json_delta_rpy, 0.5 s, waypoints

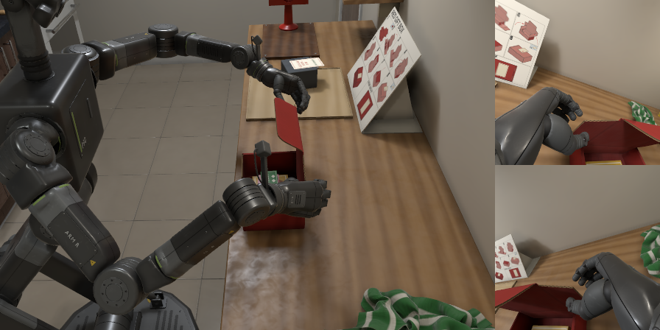R 602 -181 1049, 13 87 -47, 98 -18 -7, 30, tips 14 24 125, 21 69 125, 4 69 125, -12 70 122, -27 72 109. L 604 175 1047, 12 -88 -47, -98 -17 7, 30, tips 15 -25 124, 21 -69 125, 4 -70 125, -13 -70 121, -27 -72 109. Base. Camera 504 -1074 1746, -3 81 -58, 100 -1 -5

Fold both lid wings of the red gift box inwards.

{"right": {"position": {"x": -0.6, "y": 16.3, "z": 0.0}, "grip": 0.32, "thumb": {"thumb_x": 0.1, "thumb_y": 0.0, "thumb_z": 0.0}, "index": {"index_x": -0.2, "index_y": 0.3, "index_z": 0.6}, "middle": {"middle_x": 0.0, "middle_y": 0.7, "middle_z": 0.2}, "little": {"little_x": 0.0, "little_y": 0.6, "little_z": 0.0}}, "left": {"position": {"x": -1.0, "y": -19.8, "z": 1.4}, "rotation": {"roll": 0.0, "pitch": 0.0, "yaw": 0.3}, "thumb": {"thumb_x": 0.1, "thumb_y": 0.3, "thumb_z": 0.0}, "index": {"index_x": 0.8, "index_y": -0.5, "index_z": 0.4}, "middle": {"middle_x": 0.0, "middle_y": -0.2, "middle_z": 0.2}, "ring": {"ring_x": 0.0, "ring_y": 0.1, "ring_z": 0.0}, "little": {"little_x": 0.0, "little_y": 0.2, "little_z": 0.0}}}
